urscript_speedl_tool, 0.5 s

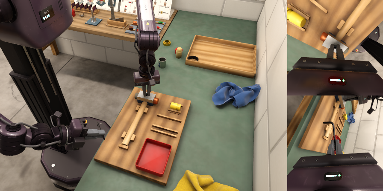R -166 682 472, 78 49 38, 45 -87 21, 4. L 6 740 741, 0 100 1, -99 0 -15, 8. Base. Camera 825, -1 71 70, 100 1 0

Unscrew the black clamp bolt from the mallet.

speedl(in_tool([0.000, 0.000, 0.000, 0.00, 0.00, 0.00]), a=5) # right
rq_move(254) # right
speedl(in_tool([0.000, -0.001, 0.000, 0.00, 0.00, -2.25]), a=5) # left
rq_move(254) # left
set_base([0.000, 0.000, 0.000])
